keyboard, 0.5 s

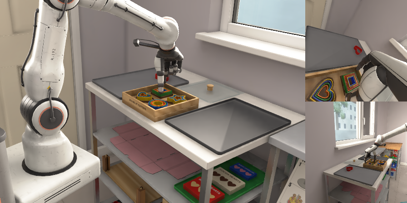R 57 472 1301, 1 100 2, 15 -2 99, 61, tips 21 10 177, 21 123 178, 9 62 102, -14 59 87, -31 57 80. Base. Camera 1391, 1 39 92, 100 -3 0

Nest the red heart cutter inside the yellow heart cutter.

> d5 r10 w68 e2 middle 0 0 1 ring 0 0 4 little 0 0 1
